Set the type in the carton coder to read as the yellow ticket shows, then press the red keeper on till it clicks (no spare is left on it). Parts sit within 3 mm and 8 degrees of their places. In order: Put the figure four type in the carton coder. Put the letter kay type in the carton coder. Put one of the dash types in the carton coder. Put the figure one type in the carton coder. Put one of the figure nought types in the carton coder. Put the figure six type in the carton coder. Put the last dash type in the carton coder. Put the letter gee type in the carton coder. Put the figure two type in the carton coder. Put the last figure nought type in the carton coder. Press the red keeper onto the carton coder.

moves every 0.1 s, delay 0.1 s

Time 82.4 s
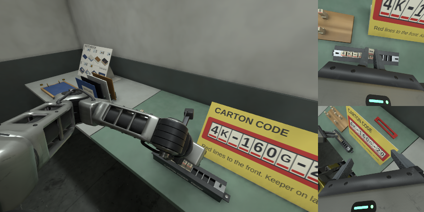C534 R611539285477579557593500538110e623535193 L529592317536582545578500437015e449552328 E529534

L512517486500496500500
L505517494
L500513499
L500506500
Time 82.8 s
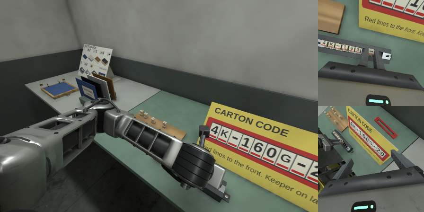C534 R611539285477579557593500538110e623536193 L533598312534582547581500441015e455557327 E529534

L500502500
L500501500
hold
hold
hold
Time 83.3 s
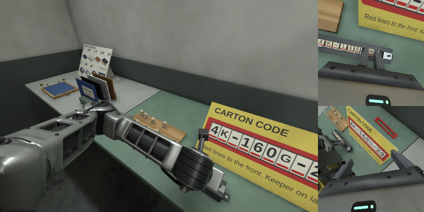C534 R611539285477579557593500538110e623536193 L533600312534582547581500441015e455558326 E529534

L500501500
L500503500
L500505500
L500505500
L500505500
